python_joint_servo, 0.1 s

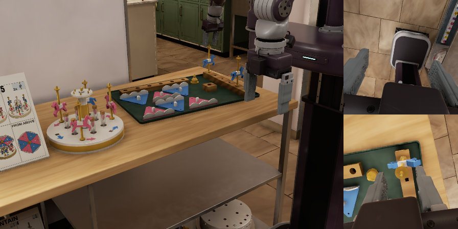R joints 114 72 7 45 7 41 -21, -174 -754 987, -3 -25 -97, -99 14 0, 46. L joints -3 18 28 97 0 38 3, 438 168 1108, 0 0 -100, 0 -100 0, 94. Torso joints 864. Base. Camera 1133 767 1466, -53 -75 -40, -81 58 -2
right.servo_j([1.992, 1.265, 0.119, 0.792, 0.115, 0.721, -0.362])
right.gripper.move(0.046)
left.servo_j([-0.052, 0.314, 0.483, 1.689, 0.000, 0.658, 0.052])
left.gripper.move(0.094)
torso.move(0.864)
base.move(0.000, 0.000, 0.000)

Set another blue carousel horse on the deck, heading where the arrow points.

right.servo_j([1.989, 1.355, 0.091, 0.715, 0.110, 0.733, -0.355])
right.gripper.move(0.043)
